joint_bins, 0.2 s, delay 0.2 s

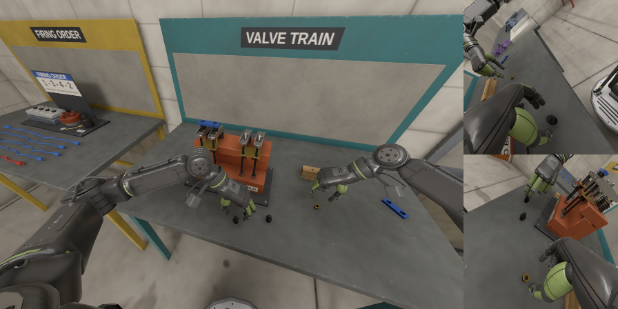R joints 72 55 -72 88 110 -72 -57, 485 -229 70, -1 0 -100, 9 100 -1, 29, tips 15 16 125, 15 77 125, 6 43 74, -10 40 66, -22 39 59. L joints 58 42 -63 117 86 -70 -25, 369 56 59, 0 1 -100, 2 100 1, 47, tips 15 -16 125, 23 -78 126, 7 -78 125, -10 -40 66, -22 -39 59. Torso joints 415. Base. Camera 106 16 534, 75 16 -64, 20 -98 0

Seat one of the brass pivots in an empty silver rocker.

127 128 128 127 127 129 127 77 128 128 128 128 128 128 128 128 128 128 128 128 128 128 128 128 128 128 128 128 128 128 124 128 128 128 128 128 128 128 128 128 128 128 128 128 128 128 128 128 128 128
